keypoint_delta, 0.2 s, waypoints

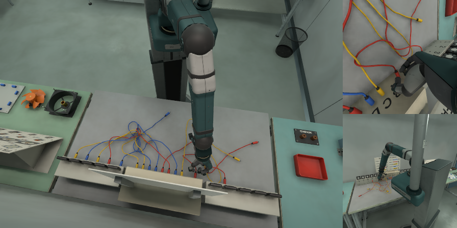R 98 877 121, -52 73 -44, 84 52 -14, 8, tips 18 30 106, 18 64 107, 6 43 74. Base. Camera 943, -1 90 44, 100 1 0

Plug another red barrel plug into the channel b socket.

R500502497504502502496498502t500501499i500499499m500500500 B500500500
